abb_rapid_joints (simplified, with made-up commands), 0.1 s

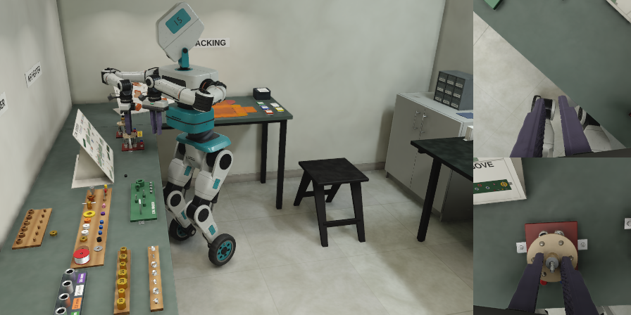R joints 90 52 -88 131 -89 92 -56, 333 -182 104, 0 0 -100, -71 -71 0, 26. L joints 97 38 -80 119 -78 100 -80, 361 125 182, 0 0 -100, 29 -96 0, 20. Torso joints 328. Base. Camera 1531 1794 899, -67 -63 -39, -69 72 1
T_ROB_R: MoveAbsJ [89.8,51.9,-87.7,131.1,-88.7,91.8,-55.8], v10, fine, tool0;
T_ROB_R: g_MoveTo 25.8;
T_ROB_L: MoveAbsJ [96.8,37.8,-80.0,119.2,-78.4,99.5,-80.0], v10, fine, tool0;
T_ROB_L: g_MoveTo 19.8;
Set_torso [328.5];
Set_base [0.0,0.0,0.0];

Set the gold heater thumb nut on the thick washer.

T_ROB_R: MoveAbsJ [90.6,51.9,-86.8,131.0,-87.3,92.6,-55.8], v40, fine, tool0;
